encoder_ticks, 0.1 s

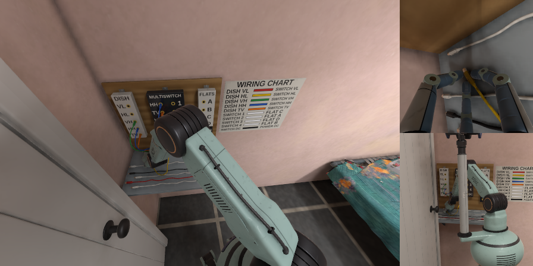R joints -22 47 98 15 -17 166, 624 257 860, 66 23 -71, -67 -24 -70, 18, tips 0 -16 146, 16 9 146, -15 9 146. Torso joints 288. Base. Head -25 43. Camera 47 176 1544, 66 -31 -69, -42 -91 0
1794,2582,3169,2216,1854,3935,18,0,-16,146,16,9,146,-15,9,146,288,0,0,2048,1765,2543

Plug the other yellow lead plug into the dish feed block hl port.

1801,2563,3175,2210,1867,3936,24,0,-19,146,17,10,147,-18,11,147,288,0,0,2048,1765,2543
